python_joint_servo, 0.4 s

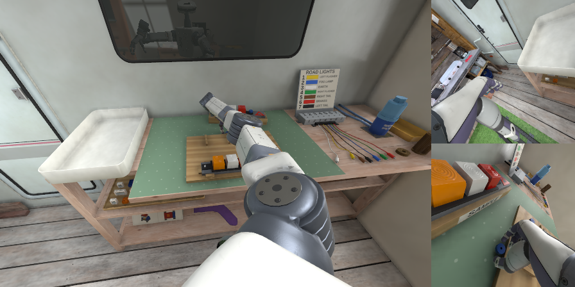R joints 62 58 -51 29 35 -96 107, 436 -769 17, 0 0 -100, -76 -65 0, 22, tips 15 21 125, 15 73 125, 6 44 74, -10 40 67, -21 39 60. L joints 89 14 -68 86 53 -97 62, 625 2 258, 0 0 -100, -100 0 0, 96, tips 15 12 123, 21 -106 124, 4 -106 125, -13 -107 122, -28 -104 102. Torso joints 649. Base. Head -59 39. Camera 94 -73 552, 40 -67 -63, -86 -52 0
right.servo_j([1.082, 1.008, -0.885, 0.514, 0.604, -1.675, 1.867])
right.gripper.move(0.022)
right.move_thumb(0.015, 0.021, 0.125)
right.move_index(0.015, 0.073, 0.125)
right.move_middle(0.006, 0.044, 0.074)
right.move_ring(-0.010, 0.040, 0.067)
right.move_little(-0.021, 0.039, 0.060)
left.servo_j([1.558, 0.249, -1.179, 1.496, 0.918, -1.689, 1.078])
left.gripper.move(0.096)
left.move_thumb(0.015, 0.012, 0.123)
left.move_index(0.021, -0.106, 0.124)
left.move_middle(0.004, -0.106, 0.125)
left.move_ring(-0.013, -0.107, 0.122)
left.move_little(-0.028, -0.104, 0.102)
torso.move(0.649)
base.move(0.000, 0.000, 0.000)
head.move(-1.026, 0.675)

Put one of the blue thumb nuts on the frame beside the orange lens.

right.servo_j([1.083, 1.008, -0.885, 0.513, 0.604, -1.675, 1.866])
right.gripper.move(0.011)
right.move_thumb(0.015, 0.028, 0.124)
right.move_index(0.015, 0.064, 0.125)
right.move_little(-0.021, 0.039, 0.059)
